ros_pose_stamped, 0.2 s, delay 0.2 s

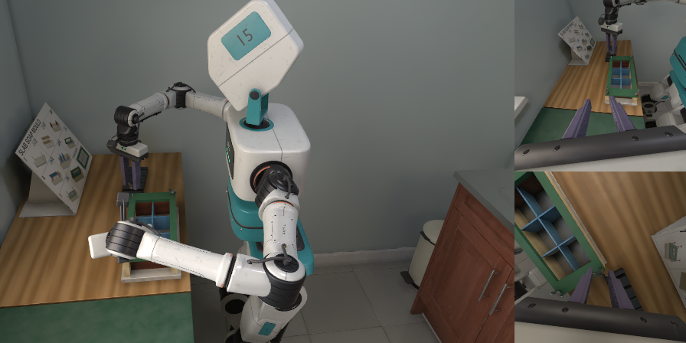R 461 -197 141, 1 0 -100, 78 -63 1, 35. L 444 284 287, 20 -74 -64, -97 -26 0, 44. Base. Camera 291 1126 1004, -17 -84 -52, -98 16 7
right_pose: {position: {x: 0.4606, y: -0.1970, z: 0.1406}, orientation: {x: 0.902, y: 0.432, z: 0.003, w: 0.003}}
right_gripper: {position: 0.0350}
left_pose: {position: {x: 0.4442, y: 0.2838, z: 0.2866}, orientation: {x: 0.718, y: -0.554, z: 0.335, w: 0.257}}
left_gripper: {position: 0.0435}
base: {forward: 0.0000, left: 0.0000, turn_left: 0.000}

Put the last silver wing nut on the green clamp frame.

right_pose: {position: {x: 0.4607, y: -0.1970, z: 0.1352}, orientation: {x: 0.897, y: 0.443, z: 0.003, w: 0.003}}
right_gripper: {position: 0.0000}
left_pose: {position: {x: 0.4443, y: 0.2836, z: 0.2865}, orientation: {x: 0.718, y: -0.553, z: 0.335, w: 0.257}}
base: {forward: -0.0001, left: 0.0000, turn_left: 0.000}
